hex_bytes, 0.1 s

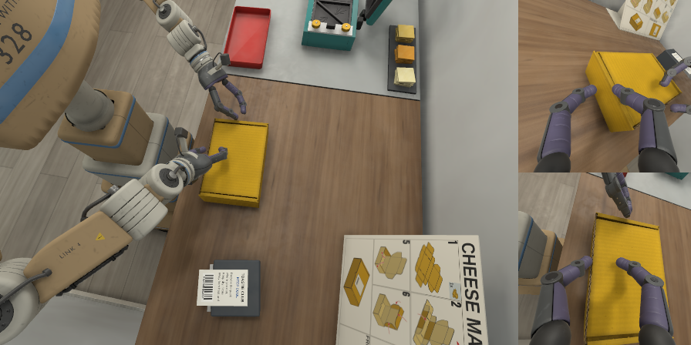R -139 624 282, 23 73 64, 97 -21 -11, 36, tips 0 -27 147, 0 25 146. L -74 644 408, 58 48 -66, -48 -45 -75, 23, tips 0 20 145, 0 -20 147. Base. Camera 724, -2 94 33, 100 2 0

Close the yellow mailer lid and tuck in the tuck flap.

7857EB7127857D77A6D948008277E78007727DA880857814787769933D2A800800800800828801800800800
